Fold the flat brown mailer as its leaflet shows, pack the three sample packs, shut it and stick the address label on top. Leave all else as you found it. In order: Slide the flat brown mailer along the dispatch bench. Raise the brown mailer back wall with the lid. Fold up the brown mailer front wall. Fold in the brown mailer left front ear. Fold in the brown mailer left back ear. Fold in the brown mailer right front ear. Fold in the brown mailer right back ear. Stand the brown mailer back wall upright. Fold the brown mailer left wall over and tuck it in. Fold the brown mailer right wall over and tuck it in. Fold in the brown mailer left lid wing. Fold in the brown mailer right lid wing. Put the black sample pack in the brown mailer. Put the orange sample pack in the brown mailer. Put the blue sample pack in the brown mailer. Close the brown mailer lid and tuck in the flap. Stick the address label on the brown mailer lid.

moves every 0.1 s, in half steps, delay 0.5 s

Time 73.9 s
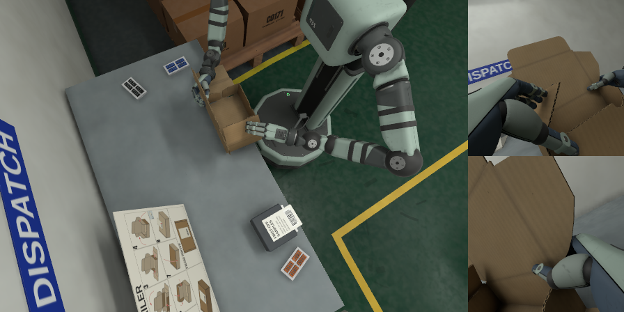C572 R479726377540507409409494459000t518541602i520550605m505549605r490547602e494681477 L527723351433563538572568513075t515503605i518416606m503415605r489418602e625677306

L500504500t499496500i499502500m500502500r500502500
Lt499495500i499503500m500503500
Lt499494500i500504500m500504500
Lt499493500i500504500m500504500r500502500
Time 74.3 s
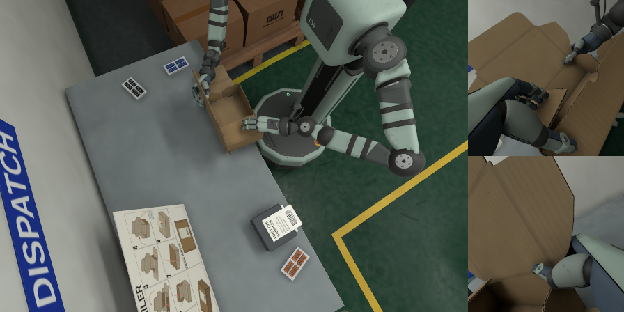C572 R479726377540507409409494459000t518541602i520550605m505549605r490547602e494681477 L525727354457589516590544495069t514500606i518420606m503417605r489421602e622671304

Rr501494498 Lt499492500i500505500m500505500
Lt499492500r500503500
Li500504500m500505500r500503500
Lt499492499i500504500m500505500r500503500
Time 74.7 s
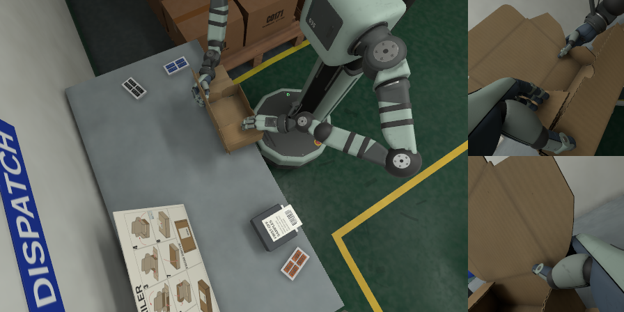C572 R479726377540507409409494459000t518541602i520550605m505549605r490547602e494681477 L525728354462592512592539494065t514497605i517421606m503418605r489422602e620671303

Lr500503500
Lt499491499i500503500m500505500r500504500
Lt499490499i500504500m500506500r500505500
L500502502498498496500t499492500i500503500m500504500r500504500
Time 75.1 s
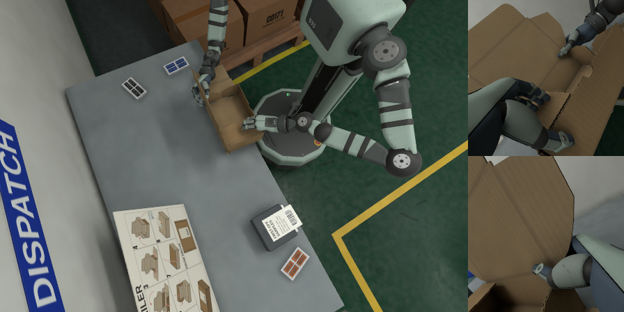C572 R479726377540507409409494459000t518541602i520550605m505549605r491547602e494681477 L525728354462592512592539494059t514495605i518425606m503421605r489424602e620671303

L502502504495496490500t499498500i500498500m500501500r500499500
L502502504493494483500t498503500i500494500m500498500r500497500
L504502504492492479500t498509500i500490500m500494501r500493500
L508502503492494479500t498505500i500497500m500499501r500498500
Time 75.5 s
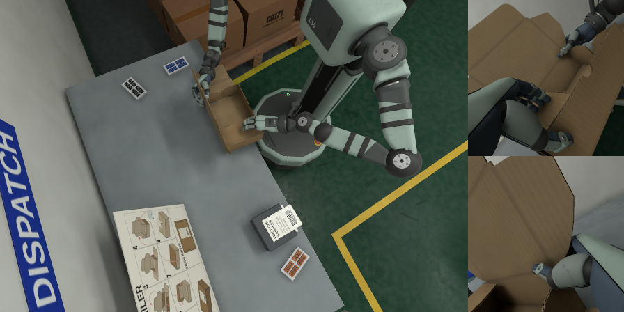C572 R479726377540507409409494459000t518541602i520550605m505549605r491547602e494681477 L526728354462592512592539494054t514493605i518429606m503424605r490426602e620671303

L508504501491500481500t499506499i500496499m500497500r500496500
L510506497493508483500i500497500m500497500r500497500
L512508495493516485500t500507500i500493500m500494500r500493500
L513510491493524489500t500503500i500496500m500497500r500496500
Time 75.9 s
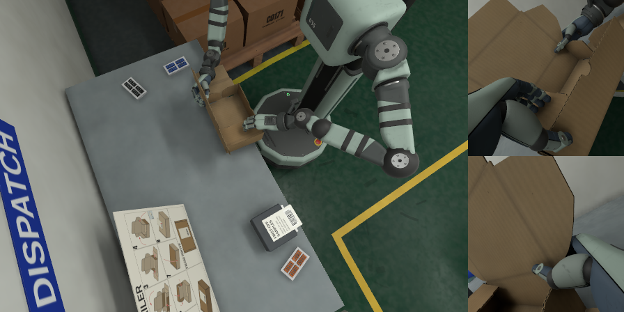C572 R479726377540507409409494459000t518541602i520550605m505549605r491547602e494681477 L526728354470595508595530495055t514494605i518427606m503425605r490425602e617670303

L509512489493530491500t500505500i500495500m500496500r500494500
L499514482486540495500
L490518475478552498500t500504499i500496499m499497500r499495500
L482518468474556502500t501500500i500501500m499501500r499499500
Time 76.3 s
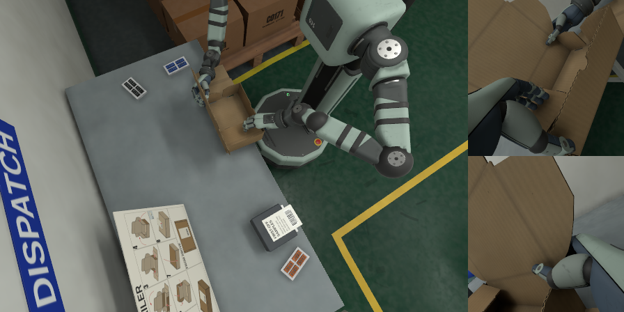C572 R479726377540507409409494459000t518541602i520550605m505549605r491547602e494681477 L528729354482598502598518492069t512501604i518420606m504418605r490419602e611667302

L477518466472556504500i500501500r499501500e482506501
L476516472473550506500t500496500i500504500m500501500r500501500e480506500
L478514478477540506500t500492502i500505501m500502501r500501500
L479510482481532507500t500492502m500503501r500502500
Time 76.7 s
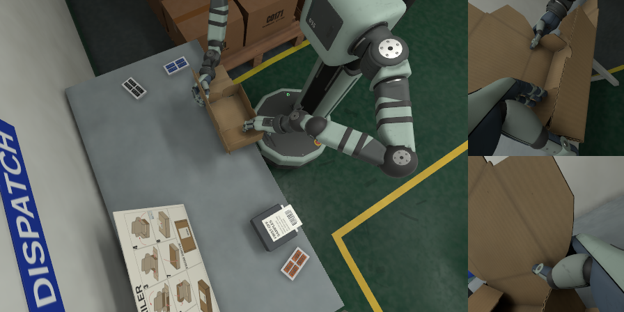C572 R479726377540507409409494459000t518541602i520550605m505549605r491547602e494681477 L529731350486599497593513465081t512507604i518414605m504412605r490412602e612664302

L479506486485526507500t500493501i499505501m500504501
L481506488487524509500t500495500i499505501
L483506491487520511500r500502500
L485508489489518513500
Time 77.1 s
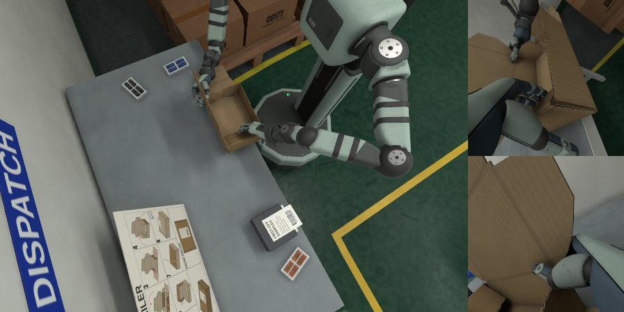C572 R479726377540507409409494459000t518541602i520550605m505549605r491547602e494681477 L524734344478596485572505431078t513505604i518415605m504412605r489412602e609664302

L485508491491516513500t500499500i499505501m500501500
L487508491493514511500r500502500
L487506493493510511500t500499500
L490504495495506510500m500501500
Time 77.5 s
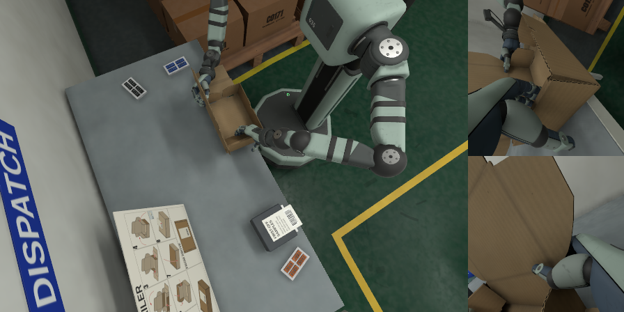C572 R479726377540507409409494459000t518541602i520550605m505549605r491547602e494681477 L520735340469593480556501417067t513496606i518417605m504416606r489414602e605664302

L496502498r500502500
hold
L500500498498500500500t500499500
Lr500502500
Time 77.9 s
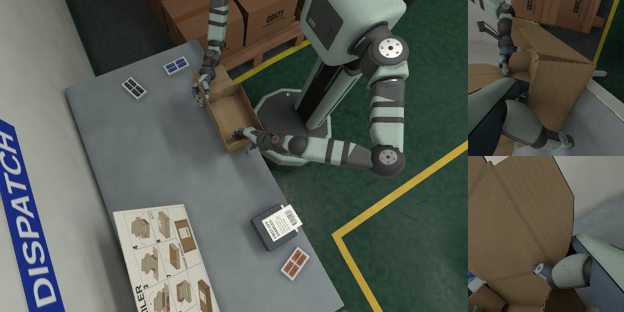C572 R479726377540507409409494459000t518541602i520550605m505549605r491547602e494681477 L516737338458588479546501411065t513495606i518418606m504417606r489416602e605665302

L500500500i500505501
Lr500502500
Lm500501500r500502500
Li500504500
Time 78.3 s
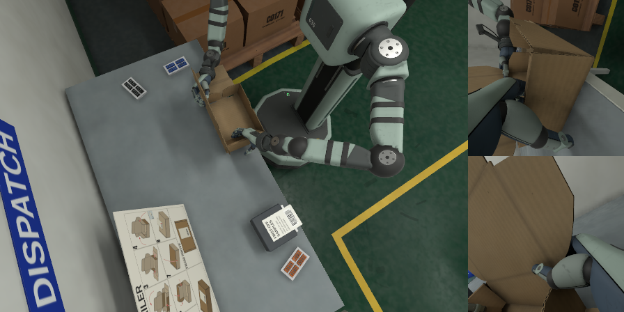C572 R479726377540507409409494459000t518541602i520550605m505549605r491547602e494681477 L515737338455587479544501410064t513495606i518418606m504417606r489418602e605666302

Lr500502500
hold
Lr500502500
Lt500499500i499504501
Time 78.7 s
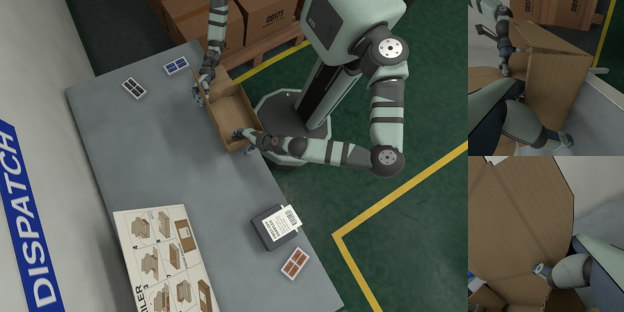C572 R479726377540507409409494459000t518541602i520550605m505549605r491547602e494681477 L515737338455587478544500410063t513494606i518419606m504417606r489420602e605666302

Lm500501500r500502500
L498502500502500496500
L496502500505500492500
L494502502505500490500
L494504502505500488500i500504500
L492506501505500488500
Rt500529480i496479490r500493497 L494506500505500488500
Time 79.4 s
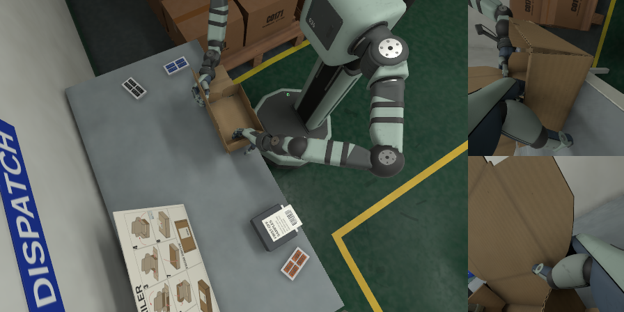C572 R479726377540507409409494459000t518541602i520550605m505549605r491547602e494681477 L515737338455587478544500410062t513494606i518419606m504419606r489424602e605666302

L494504502505500488500i500503500
L494504502505500488500t500499499r500501500
L494504502503500490500m500501499
L496504500502500494500t500498499i500503500m500502499r500502500
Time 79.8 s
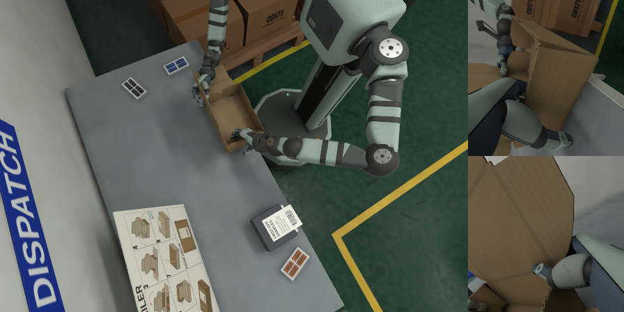C572 R479726377540507409409494459000t518541602i520550605m505549605r491547602e494681477 L514738338462591482543501410061t513494606i518421606m504419606r489424602e601665303

L496502500502500496500t500497500i500505500m500503500
Lt500496500i500506500m500504500r500502500
L498500500t500496500i500506500m500504500
Lt500496499i500506500m500504500
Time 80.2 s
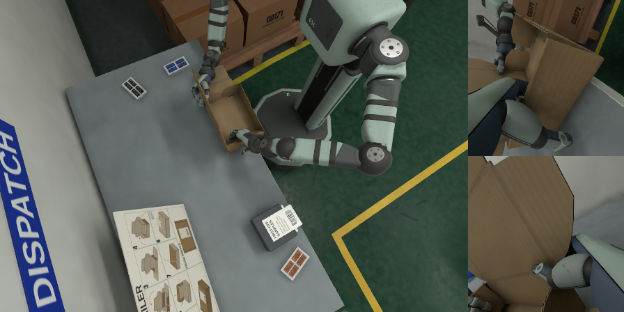C572 R479726377540507409409494459000t519541602i520550605m505549605r490547602e494681477 L513739338469594486543501410059t513493605i518423606m504419606r489424602e596665303

L500498500t500496499i500507500m500504500r500501500
Lt500496499i499507500m500504500r500501500
L500496500t500497500i499508500m500504500r500501500
Lt500497500m500503500r500501500
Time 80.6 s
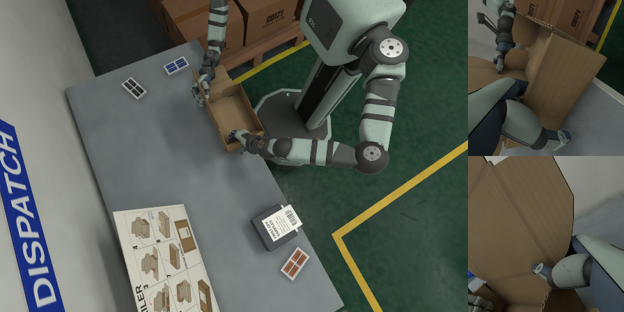C572 R479726377540507409409494459000t519541602i520550605m505549605r490547602e494681477 L512739338472595487543501410053t513489605i518425605m504423605r489426602e594664304

Lt500497500i500507500m500503500r500501500
L502496498t500497500i500507500m500503500
Lt500497500r500501500
Lt500496499i500508499m500503499r500501500
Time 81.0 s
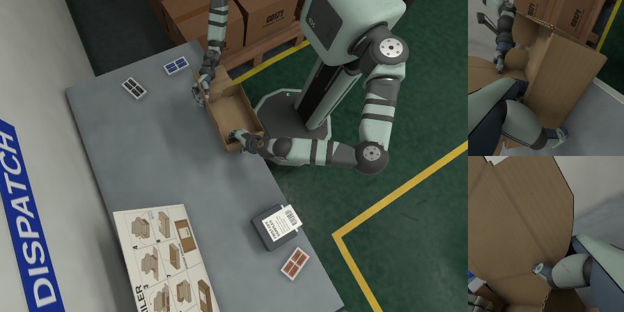C572 R479726377540507409409494459000t519541602i520550605m505549605r490547602e494681477 L512739339472595487543501410044t513485604i518428605m504428605r490427602e594664304

Lt500495499i500508499m500503500r500502500
Lt500494499i500509499m500504500
Lt500494499i499509499r500502500
Lt500494499i499510499m500504500r500502500
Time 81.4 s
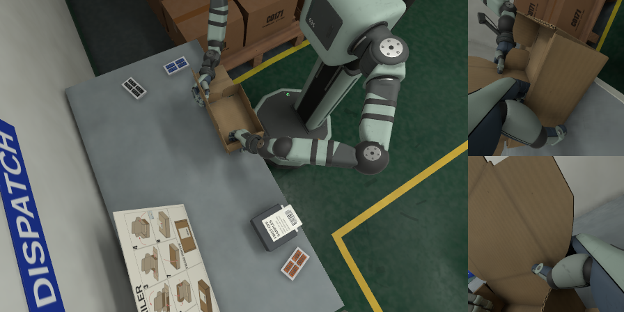C572 R479726377541507409409494459000t519541602i520550605m505549605r490547602e494681477 L512739338472595487543501410037t513481604i518432606m504431605r490428602e594664304

Lt500494498i499511498m500504499
Rt498529480 Lt500494498i500511498m500505499r500502500
Lt501493498i500512498m500505499r500502500
L502506498495500510500t501493498i500513498r500502500
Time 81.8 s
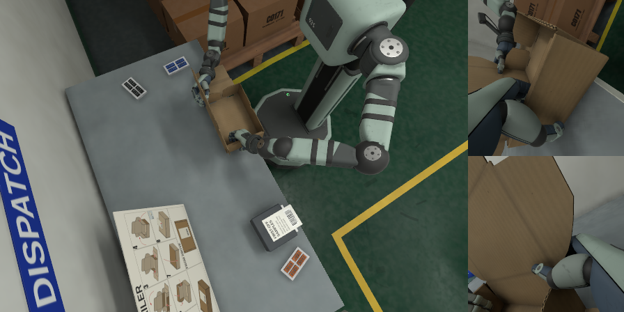C572 R479726377541507409409494459000t519541602i520550605m505549605r490547602e494681477 L512739338472595487543501410028t513476603i518435605m504435605r490430602e594664304

L502514498486500525500t501491498m500505499r500502500e530522496
L502520498481498535500t501489497i499514497r500503500
L500526496481498537500
L498526494486500525500t501490497i500512497r500502500
L499522492493500509500t501491497i500511498r500502500
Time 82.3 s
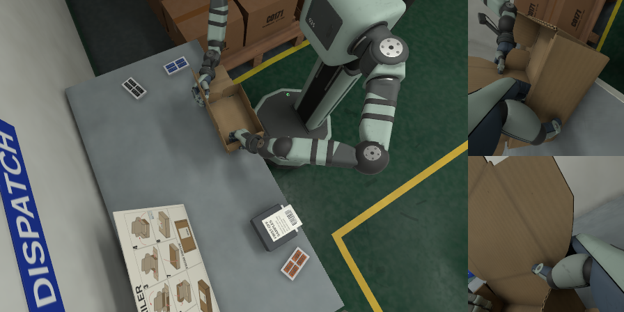C572 R479726377541507409409494459000t519541602i520550605m505549605r490547602e494681477 L512739339472595487543501410021t513472602i518437605m504437605r490433602e594664304

L497520492t501492498
Lt501493498i500510499m500502500
Lr500502500
hold
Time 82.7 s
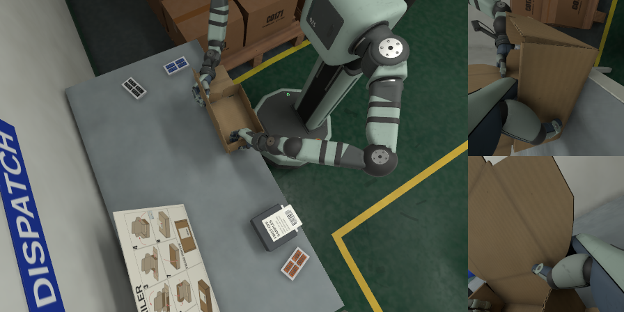C572 R479726378540507409409494459000t519541602i520550605m505549605r490547602e494681477 L512739339451584477543501410021t513472603i517439605m504439605r490435602e602668303

hold
L499514492498498496500t503481493i500517496m500506498r500503500
L499508492501498492500t503477491i500520495m500507498r500504499
L497504492501498490500t503477490i500521494m500508498
L497498492503498490500t503476490i499522494r500504499
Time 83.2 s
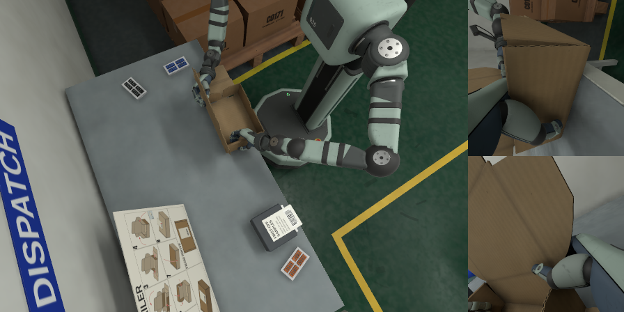C572 R479726378541507409409494459000t519541602i520550605m505549605r490547602e494681477 L511740339446581476542502409022t512473603i517438605m504439605r490438602e603669303

L496494494503498488500t503476489m500508498r500503500
L496492498505500486500t503475487i499522493m500509497r500503500
L500492502507500483500t503475487i499520493m500509497r500503500
L502496506512500475500t502480491i499516495m500506499
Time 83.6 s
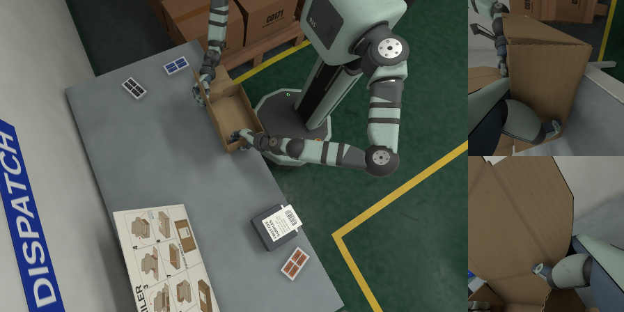C572 R479726377541507409409494459000t519541602i520550605m505549605r490547602e494681477 L511740339449583477543501410020t513472603i518438605m504440604r490441601e603669303

L501498508512500475500i500510497m500502501r500502500
L501498508510500481500t501483493i500511497
L503498508507500489500t501486494i500509497
Lt500489496i500508498m500501500
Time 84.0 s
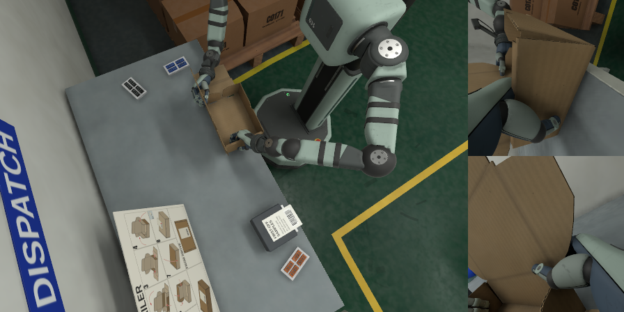C572 R478726377540507409409494459000t519541602i520550605m505548605r490546602e494681477 L511739337457588479544500410006t514466601i518448604m504446603r490444601e601667303

L500498506500502498500t501485493i500510496m500503499r500501500
Lt501484492
Lt503473484i499517492m500507497r500503499
L500496504t503472483i499518492r500504499
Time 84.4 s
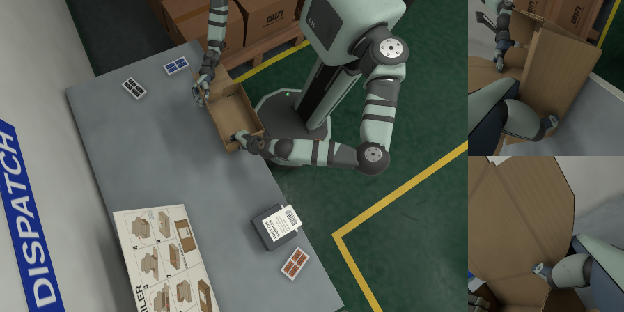C572 R479726377540507409409494459000t519541602i520550605m505548605r490546602e494681477 L512739338471595486544500410005t513466602i517449604m503447604r490446601e595665304

L500494504t504470482i500520492m501509497
L498494504i502520492
L498494504i503520491m501509496
Lt504470481
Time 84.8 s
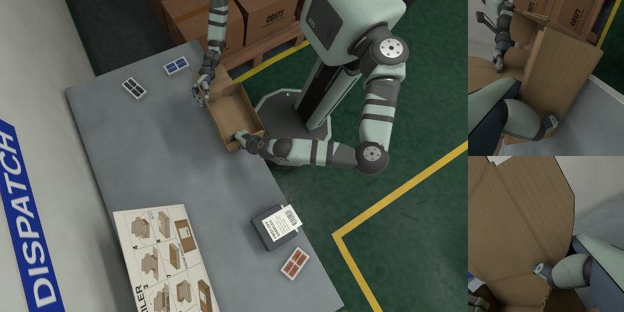C572 R479726377540507409409494459000t519541602i520550605m505548605r490546602e494681477 L512739338472595487544500410004t513466602i517449604m503448604r490447601e594664304

hold
L498496504
hold
hold
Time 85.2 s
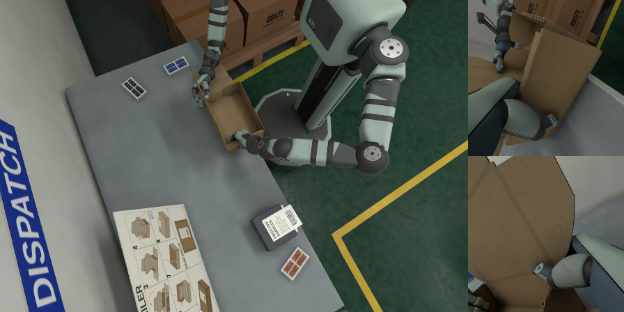C572 R479726377540507409409494459000t519541602i520550605m505548605r490546602e494681477 L512739338472595487543500410003t513465602i516450605m504449604r489448601e594664304

L498504504493500517500t502473484i501518492m500508496
L498512504485500533500t501479489i501514494m500506497r500502500e539524495
L500516504483500539500t500484492i499511496m500504498r500501500e540532497
L498520502483500535500t498486494i497507497m500503499e530530500
L496518502488500521500t498488496i499506498m500502499
Lt501488496i499507498m500501500
Lt500489496
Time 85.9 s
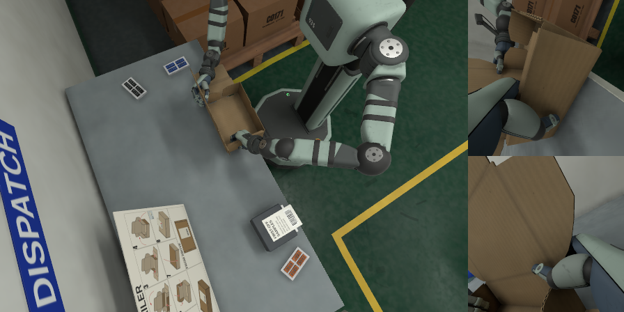C572 R479726377541507409409494459000t519541602i520550605m505548605r490546602e494681477 L512740338465592483543500410003t514466602i520450605m504449604r489448601e596665304

L496518500498500504500t500489496i499506498
Lt500490496
Li499505498
Lt499491497m499500500
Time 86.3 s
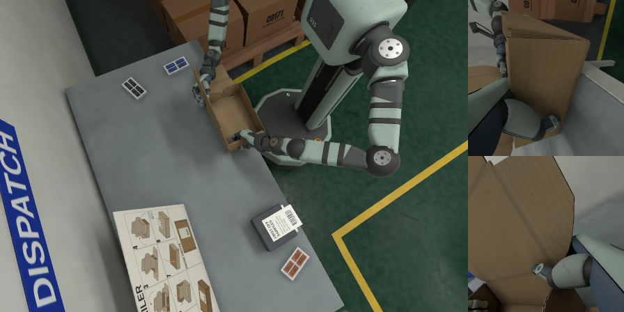C572 R479726378541507409409494459000t519541602i520550605m505548605r490547602e494681477 L512740338448582476544501410005t514468603i518451604m504449603r489448601e603669303

hold
hold
hold
Li500504499
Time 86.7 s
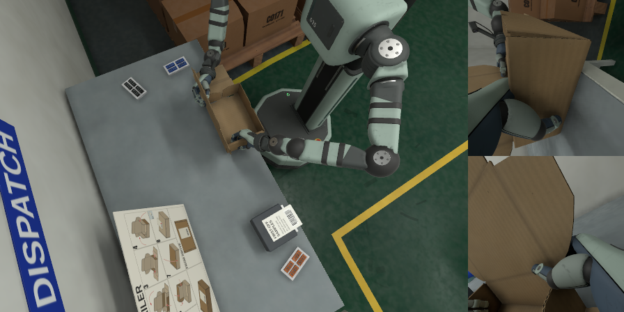C572 R479726378541507409409494459000t519541602i520550605m505548605r490547602e494681477 L512740338448582475544501410005t515468603i518451604m504449604r489448601e603669303

Rt499528482i496481491
R502512502t498514493i498491497m499494498r500497499 Lt501480491i500510496m501503499r500502500
R500506502506500495500t500501500i499500500m500500501r500500501 Lt503469482i499518492m501507497r501503499
R498496502505500492500t499501499i497501500m500501500r500501500 Lt504467480i499519491m501508497r501504499
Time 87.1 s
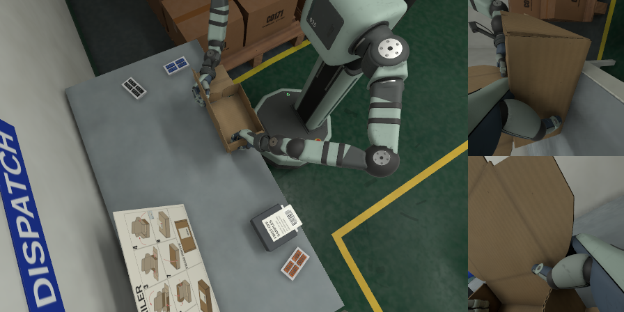C572 R479726378541507409409494459000t519541602i520550605m505548605r490547602e494681477 L511740338448582476544501410006t514469603i517451604m503449604r489448601e603669303

R496488500505500490500i499500500m501499499r500499499 Lt504467480
R492482503m500499499r500499499 L500518500m500507497
R487480511502500496500t500502499i499500500m500500499r500500499 Lt504467479i498519490r500504499
R482482523504500498500t501500499i500504500m500504500r500504500
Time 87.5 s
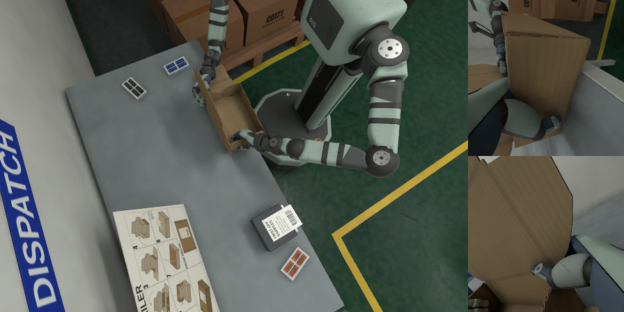C572 R479726378541508409409495459000t519539603i522550605m504549605r490547602e494681477 L511740338448582475544501410005t515468603i518451604m504450604r489449601e603669303

R477486534506500500500t499494499i500506500m500505500r500506500
R475490542506500502500t499495499i500504500r500503500
R474494548508500503500t497492500i499503500r500502500e503478538
R480498553510500503500t497492501i498504500m499503500r500503500e506480545
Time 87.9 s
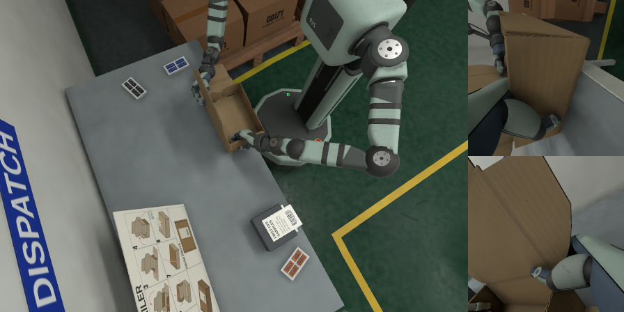C572 R479724378541509409409501459001t518536604i520551605m505549605r490548602e493677479 L511740338448582476544501410003t515467603i518452604m504450604r490450601e603669303

R487500555510500505500t497493501m499504500r500504500
R497504560511502507500t498493501i499506500m499506500r500506500
R503510564515506507500t498495501
R510512569519508510500t499495500i499505500m500505500r499505500
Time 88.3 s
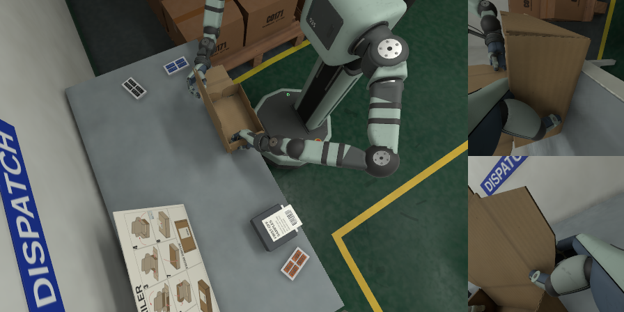C572 R474721386541513410409502459011t517531603i520556605m505554605r490553602e492672485 L511740338448582475544501410003t515467603i519452604m504450604r490450602e603669303

R518514572521508510500t499497500
R526516574523508510500t499495500i500504500m500504500r500504500
R538518575523508510500t500497500r500503500
R552518580523508508500t500495500i500505500m500504500r500504500
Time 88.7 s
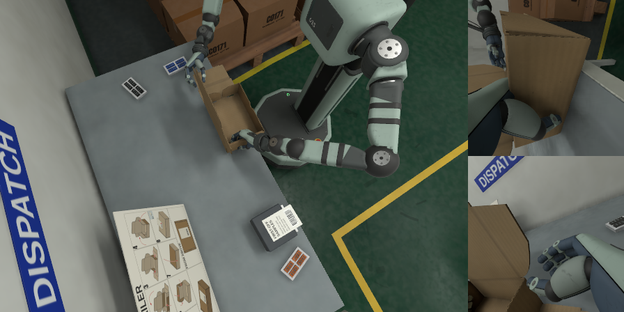C572 R472722398539522411408501461025t514522604i518561605m504559605r490558602e494667495 L511740338448582475544501410003t515467603i519452604m504450604r490450602e603669303

R565516586526506506500t500497500i500503500
R573516584524506506500t500495500i500504500m500504500r500504500e594506598
R578522579520508506500t500493500i500506500m500506500r500506500
R568534556510512503500t500491500i500509500m500509500r500509500
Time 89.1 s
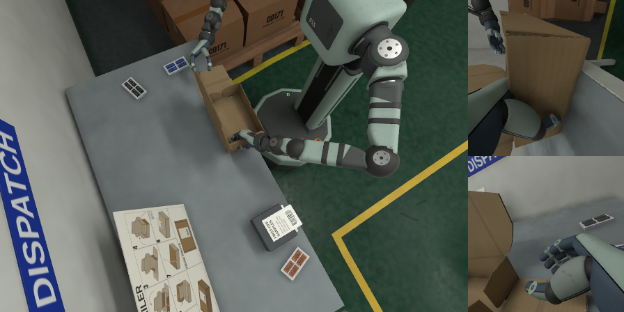C572 R476725415531540413406500467034t513517604i518566605m504564605r490563602e499660507 L511740338448582475544501410003t515467603i519452604m504450604r490450602e603669303

R546544530500516500500t500491500i500509500m500509500r500509500
R531550517494518500500i500505500m500505500
R522552502490520499500t500496500i500501500
R520554482488518499500i500498500
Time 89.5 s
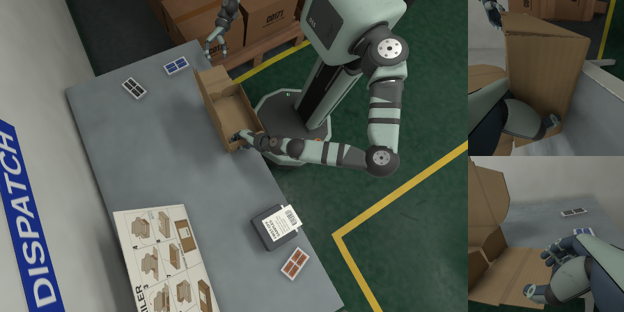C572 R490730434523556420404501473044t513513604i518570605m503568605r489567602e514658526 L511740338448582475544501410003t515467603i519452604m504450604r490450602e603669303

R515546465488514497500
R505524458i500498500
R499506464
hold
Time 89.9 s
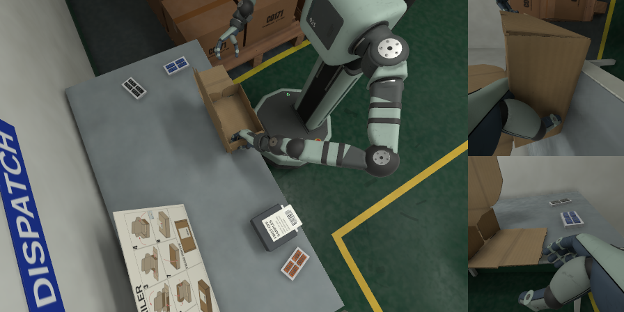C572 R500739440513556418401500484062t512503604i518579605m503577605r489576602e516663527 L511740338448582475544501410003t515467603i519452604m504450604r490450602e603669303

R500500496i500499500
R500500500
hold
hold
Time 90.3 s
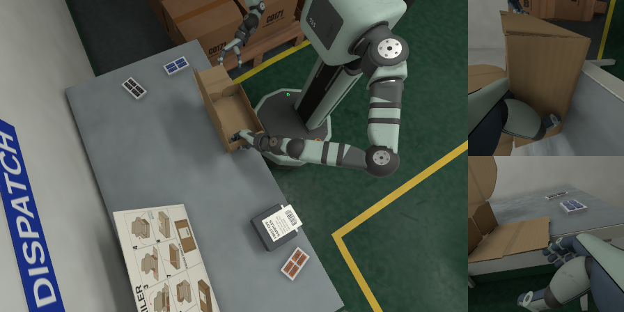C572 R502747433507550414400501492062t512502604i518577605m503577605r489577602e506678513 L511740338448582475544501410003t515467603i519452604m504450604r490450602e603669303

hold
R496500502
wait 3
R498480498500496500500 L500520500
R496458494500490500500 L500524500
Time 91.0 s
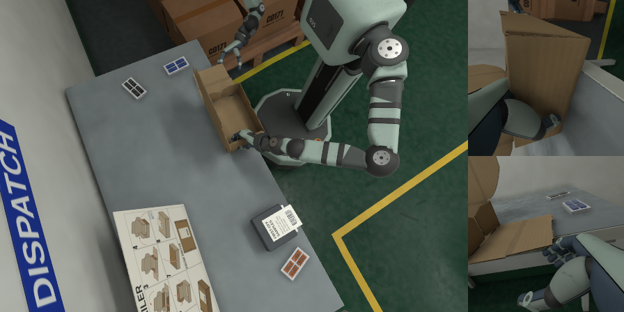C572 R502747431507550414400501493062t512502604i518577605m503577605r489577602e505679511 L511740338448582475544501410003t515467603i519452604m504450604r490450602e603669303

R495446492498484498500
R495440490498480498500
R495436486500476502500e534440549
R496436478504472506500
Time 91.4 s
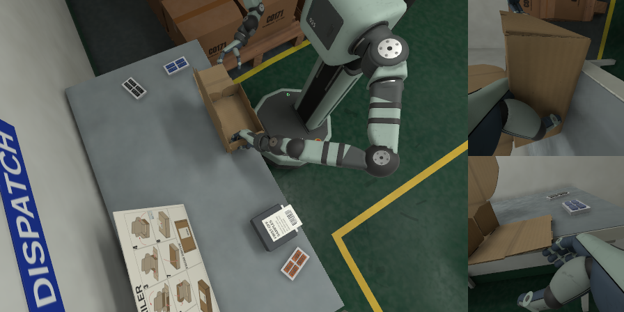C572 R502746432507550414400501492062t512502604i518576605m503577605r489577602e505678512 L511740338448582475544501410003t515467603i519452604m504450604r490450602e603669303

R494440469505466510500i500501500
R495442463507462515500
R495448457507462519500
R498454452506464521500
